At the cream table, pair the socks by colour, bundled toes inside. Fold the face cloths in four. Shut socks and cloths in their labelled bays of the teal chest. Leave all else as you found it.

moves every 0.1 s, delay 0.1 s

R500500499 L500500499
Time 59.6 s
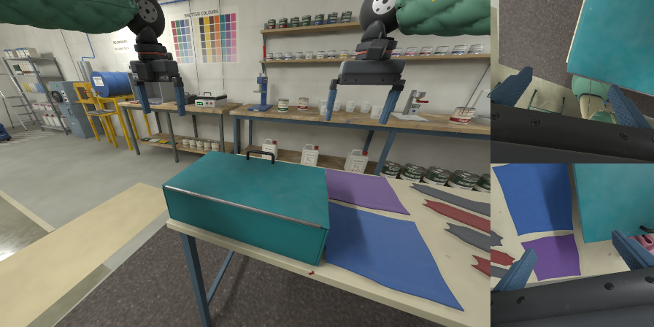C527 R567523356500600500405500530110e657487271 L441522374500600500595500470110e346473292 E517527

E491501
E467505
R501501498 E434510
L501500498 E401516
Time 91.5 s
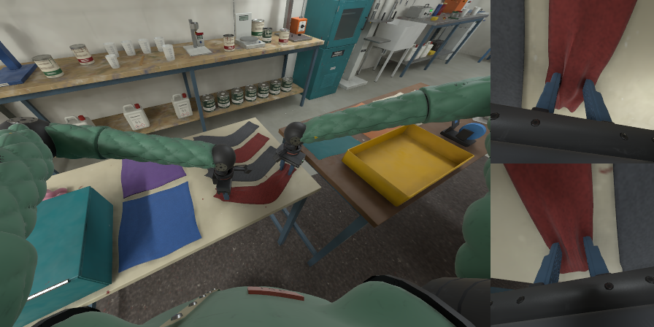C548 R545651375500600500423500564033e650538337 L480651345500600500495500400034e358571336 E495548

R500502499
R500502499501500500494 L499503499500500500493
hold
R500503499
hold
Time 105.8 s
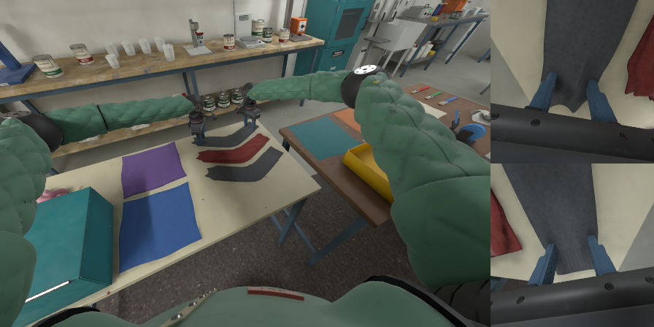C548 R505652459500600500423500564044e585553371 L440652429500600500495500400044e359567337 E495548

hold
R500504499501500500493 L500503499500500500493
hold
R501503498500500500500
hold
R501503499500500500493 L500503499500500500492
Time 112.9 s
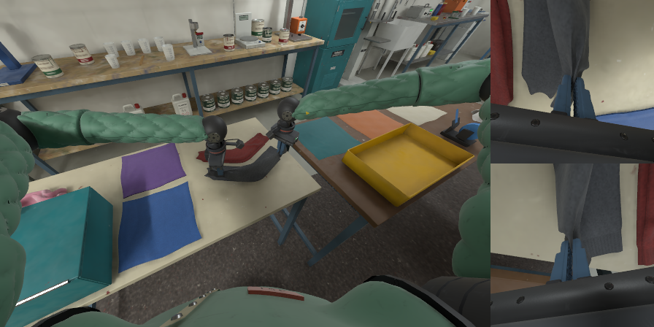C548 R539637391500600500423500564004e644533342 L473636362500600500495500400006e352562333 E495548

R493511511 L493512511
R494512511 L493513512e501502500
R494512511 L494513511
R494513511 L494513510
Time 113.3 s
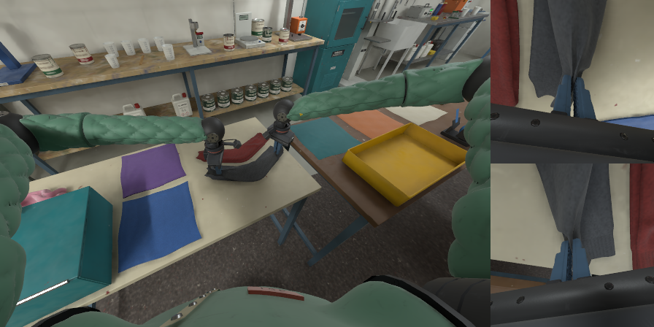C548 R536642396500600500423500564004e640536346 L471641367500600499495500400006e352564332 E495548

R494513510 L494513509
R495512508 L495512509
R495511506 L496511507
R497509505 L497509504
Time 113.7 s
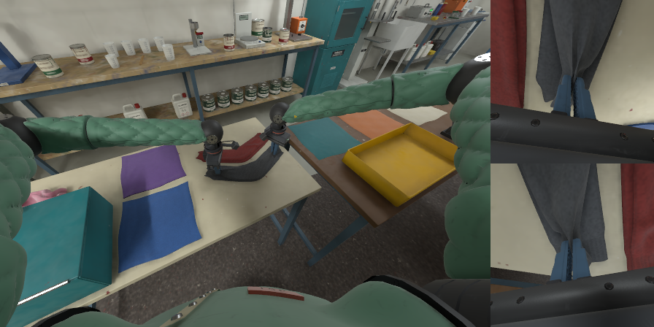C548 R534647401500600500423500564004e636539349 L468647371500600500495500400006e352566332 E495548

R498506503 L497506503
R499503501
hold
L500501499
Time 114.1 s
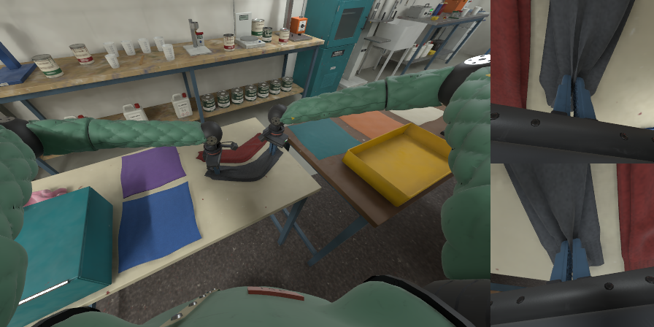C548 R533650403500600500423500564004e634541350 L467649373501600500495500400006e352567331 E495548

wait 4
L499500499
hold
L499501499
hold
hold
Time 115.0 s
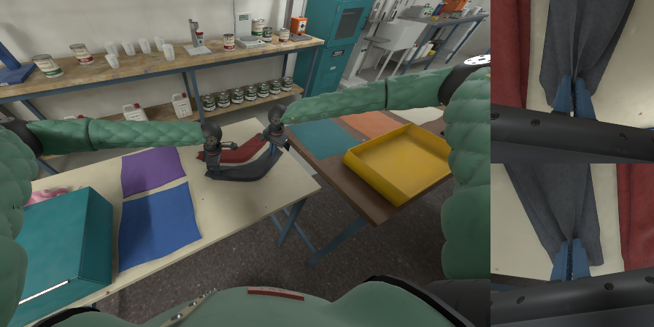C548 R533650403500600500423500564004e634541350 L467649373500600500495500400006e351567331 E495548

hold
R499501499500500500512 L500501499500501501510
R499502500500500500524 L500503500500501501522
R499502500
hold
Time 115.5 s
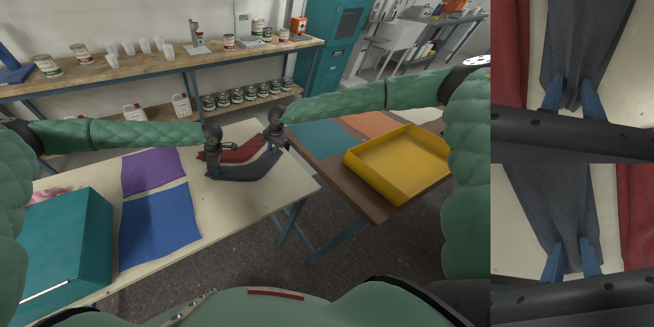C548 R533650403500600500423500564028e634541351 L467650373500600500494500400028e352568332 E495548

hold
R500500499501500500512 L500500499500500500512
hold
R500500499500500500512 L500501499500500500512
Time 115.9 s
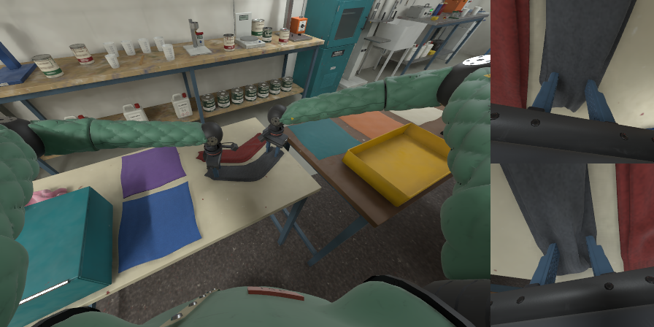C548 R532650403500600500423500564040e634541351 L467650373500600500494499400040e352568332 E495548

hold
hold
L500500499
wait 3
R500496499500501500500 L500496499501498500500
R500490499500503500500 L499490499501496500500
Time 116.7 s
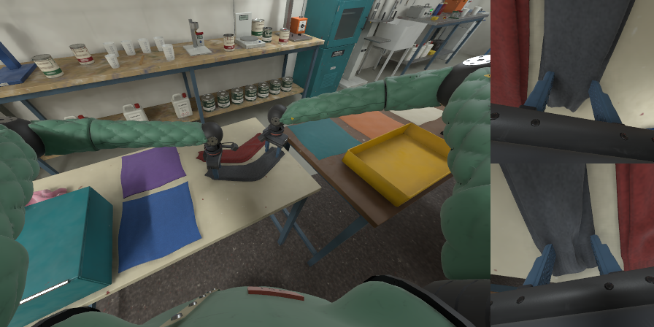C548 R532650403500600500423500564052e634541351 L467650373500600499494499400052e352568332 E495548

R500482500500506500500 L498482499500493500500
R500479500500508500500e500489499 L498479499500491499500
R501482500500511500500e500490499 L498482499501488499500
R501489501500514500500e499495500 L497489499500486500500
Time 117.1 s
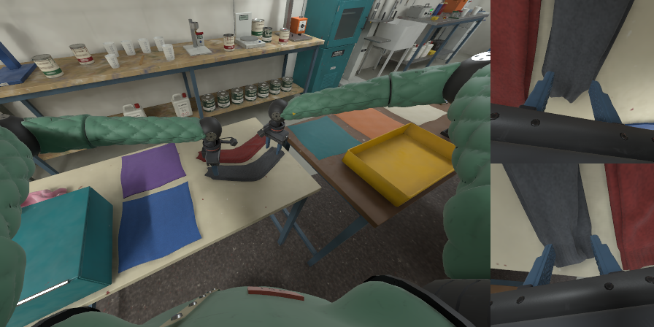C548 R533644403500600500428500570052e635538349 L467643373500600500504500400052e351565331 E495548

R501495501500517500500 L497494499500483500500
R501497501500518500500 L498497500500482500500e500499500
R501497501500518500500 L498498500500482500500
R501497501500518500497 L498498500500482500500
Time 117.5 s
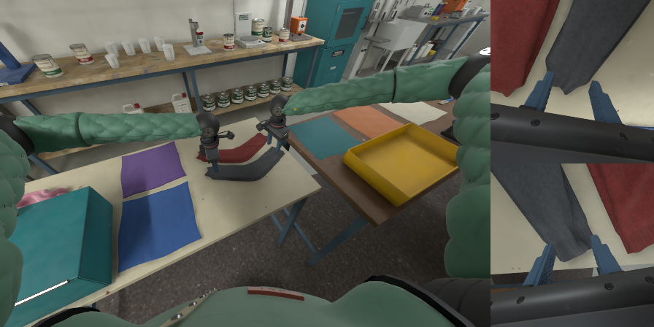C548 R533640404500600500446500584052e635536349 L466640373500600500527500404052e349564330 E495548

R501498500500518500500 L497499499500482500500
R501498500500518500500 L497499499500482500500
R501499500500518500500 L497499499500482500500
R501499501500518500500e497499502 L498499499500482500500
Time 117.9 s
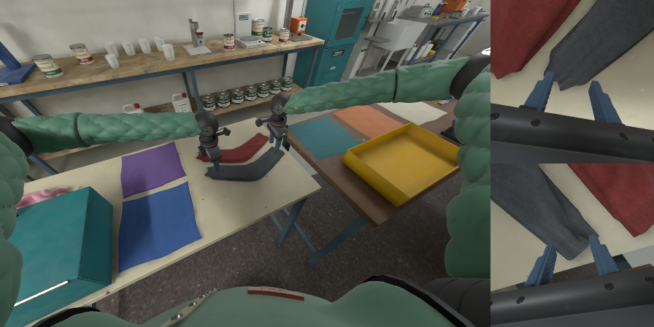C548 R534639405500600500471500596049e636536348 L465639373500600500551500414052e349565329 E495548

R501499501500518500500 L498499499500482500500
R501498501501518500500 L497499499500482500500
R501499500501518500500 L497499499500482500500e498499499
R501499500500518500500 L498499499500482500500
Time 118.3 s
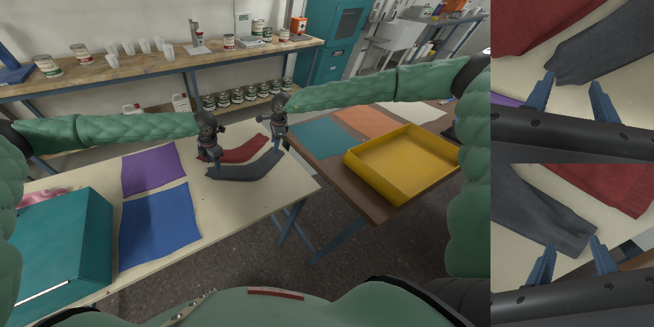C548 R534639405500600500497500600049e636535348 L464639373500600500572500431052e348567328 E495548

R501499501500518500500 L498499499500482500500
R501500501500518500497e497499502 L498500499500482500500
R501500501500518500497 L497500499501482500500
R501499500500519500500 L497500499501482500500
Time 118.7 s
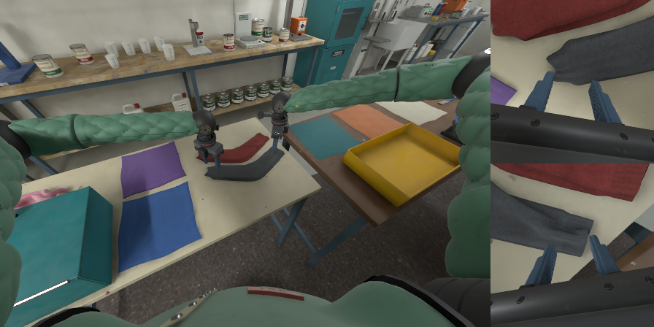C548 R535638406500600500524500597049e636535348 L463638373500600500588500452052e347566328 E495548

R501500500500518500500 L498500499500482500500
R501500500500518500500 L498500499500482500500
R501500501500516500500 L498500500500483500500
R501500500500514500500e495498503 L498501499500486499500
